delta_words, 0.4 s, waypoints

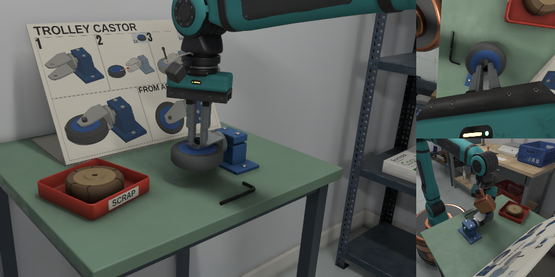R -8 276 778, 0 100 -1, -97 0 25, 12. Camera 1216, 1 34 94, 100 -4 0

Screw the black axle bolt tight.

R left 1 near 1 cw 28 close 12
